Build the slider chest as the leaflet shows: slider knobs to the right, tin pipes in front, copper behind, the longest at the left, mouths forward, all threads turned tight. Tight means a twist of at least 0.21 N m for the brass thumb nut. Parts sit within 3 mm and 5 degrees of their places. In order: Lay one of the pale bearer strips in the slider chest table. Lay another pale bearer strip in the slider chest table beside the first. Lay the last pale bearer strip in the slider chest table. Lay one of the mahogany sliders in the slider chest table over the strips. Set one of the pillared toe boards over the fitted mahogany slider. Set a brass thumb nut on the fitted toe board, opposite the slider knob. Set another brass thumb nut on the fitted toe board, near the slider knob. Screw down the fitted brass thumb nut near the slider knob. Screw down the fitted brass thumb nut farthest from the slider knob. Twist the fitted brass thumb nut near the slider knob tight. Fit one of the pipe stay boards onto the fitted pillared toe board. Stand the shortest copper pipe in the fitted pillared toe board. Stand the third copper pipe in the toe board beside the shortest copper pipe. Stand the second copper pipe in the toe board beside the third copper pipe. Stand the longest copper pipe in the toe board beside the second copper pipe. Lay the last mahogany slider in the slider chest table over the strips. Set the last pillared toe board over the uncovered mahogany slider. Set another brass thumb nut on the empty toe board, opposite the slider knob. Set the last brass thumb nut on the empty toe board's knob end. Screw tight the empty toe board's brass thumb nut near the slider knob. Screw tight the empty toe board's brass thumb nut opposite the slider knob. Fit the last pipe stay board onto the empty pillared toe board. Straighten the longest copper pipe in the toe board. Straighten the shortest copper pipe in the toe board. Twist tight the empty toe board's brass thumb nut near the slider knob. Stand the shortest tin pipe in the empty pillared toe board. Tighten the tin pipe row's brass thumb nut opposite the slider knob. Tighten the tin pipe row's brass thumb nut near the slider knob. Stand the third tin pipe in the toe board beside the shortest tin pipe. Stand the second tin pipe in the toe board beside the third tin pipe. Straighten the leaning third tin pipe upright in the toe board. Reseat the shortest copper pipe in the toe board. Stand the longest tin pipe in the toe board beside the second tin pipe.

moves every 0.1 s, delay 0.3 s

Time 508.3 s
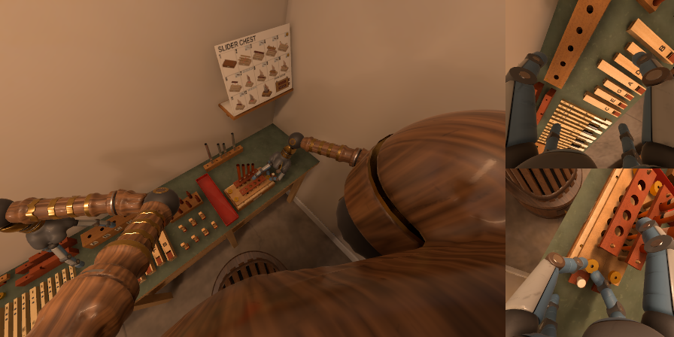C557 R522719375459590482460500592016t500481677i615500677m499517676r384500677e620622318 L319684283500600500591500541195t500610679i610500679m500390679r390500679e419635297 E475556

R496496497t500499500
R496494497500498500500t500499500m500501500
R496492498500493500500t500499499m501501499
R497494500500488500500e492492517
R499497501500485500500e489492520
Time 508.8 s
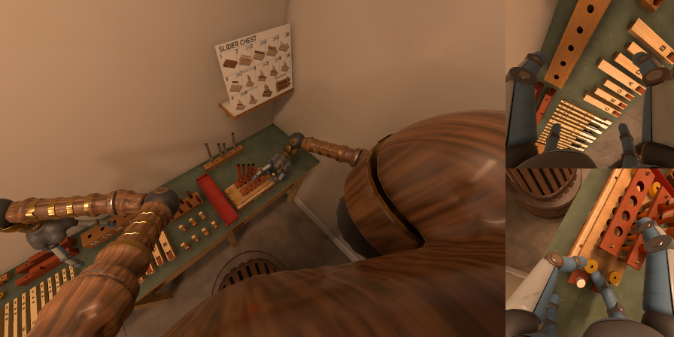C557 R522719375459589482460500592020t500479678i615500677m498519676r384500677e621622317 L319684283500600500591500541195t500610679i610500679m500390679r390500679e419635296 E475556

R500499501500484500500t500498501i514500493m501504502r486500492
R499499501500483500500t500497501i517500491m501505502r483500491
R499499500500483500500t500497502i521500488m501505503r483500490
R498499500500483500500t500497501i518500487m501504502r485500490
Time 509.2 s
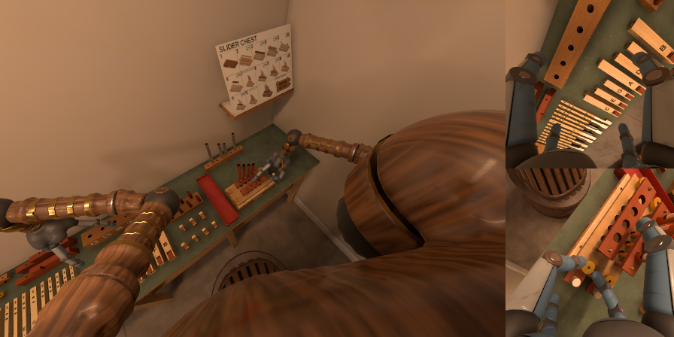C557 R521717375462589475446500584023t500478677i615500677m499520676r384500677e619619323 L319685283500600500591500541195t500610679i610500679m500390679r390500679e420635297 E475556

R498499500500484500500i513500490r487500490
R498499500501484499500i508500493r489500492e485491519
R498498499505486497500i505500496
R498498498510488494500r497500497
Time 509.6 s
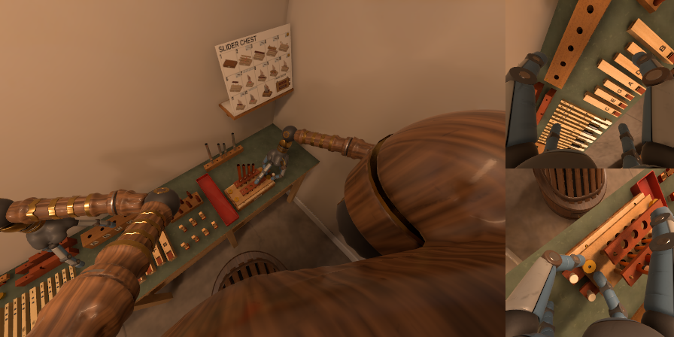C557 R521717375468589467428500569030t500475678i634500667m499525678r367500668e614618331 L319685283500600500591500541195t500610679i610500679m500390679r390500679e420635296 E475556

R498498497512489493500
R498498497511490494500
R498502497508493496500
R499506498505496498500
